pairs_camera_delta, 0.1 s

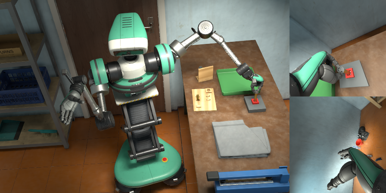R -326 64 1491, 45 42 -79, -73 68 -6, 96, tips 15 -12 123, 21 106 124, 4 106 125, -13 107 122, -28 104 102. L 708 -40 2102, 12 74 66, -94 29 -16, 6, tips 16 -31 124, 16 -61 125, 6 -44 68, -10 -40 61, -21 -40 54. Base. Camera 1574, -10 -74 -67

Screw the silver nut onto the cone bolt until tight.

R: position x=+0 y=+0 z=+0 thumb thumb_x=+0 thumb_y=+0 thumb_z=+0 | L: position x=+0 y=+0 z=-1 rotation rx=+2.7 ry=+20.3 rz=+18.4 grip=-6 thumb thumb_x=+0 thumb_y=-12 thumb_z=-3 index index_x=+2 index_y=+12 index_z=-4 middle middle_x=+0 middle_y=+0 middle_z=-3 ring ring_x=+0 ring_y=-1 ring_z=-3 little little_x=+0 little_y=-1 little_z=-2 | base forward=+0 left=+0 turn_left=+0.0
